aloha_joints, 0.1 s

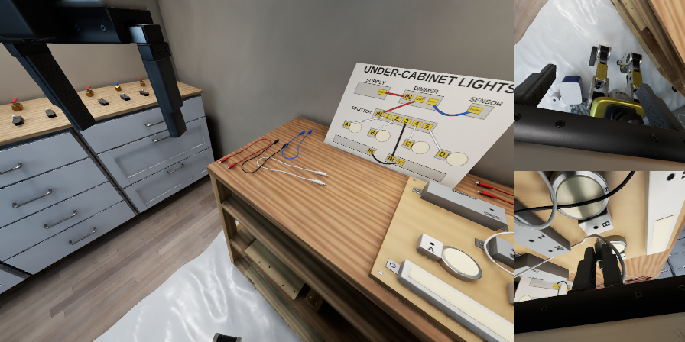R joints 89 123 -93 114 -61 68 119, 268 -460 86, 40 41 -82, -71 70 0, 11. L joints -13 136 53 116 -36 93 -124, 285 188 314, 0 0 -100, 0 -100 0, 110. Torso joints 398. Base. Head 8 41. Camera 123 12 399, 75 11 -66, 15 -99 0
[-0.230, 2.375, 0.932, 2.021, -0.628, 1.631, -2.171, 1.00, 1.552, 2.152, -1.615, 1.998, -1.057, 1.180, 2.074, 0.10, 0.398, 0.000, 0.000, 0.000, 0.148, 0.717]

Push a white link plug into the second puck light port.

[-0.229, 2.374, 0.932, 2.021, -0.628, 1.631, -2.171, 1.00, 1.543, 2.152, -1.639, 2.002, -1.068, 1.150, 2.068, 0.00, 0.398, 0.000, 0.000, 0.000, 0.148, 0.717]
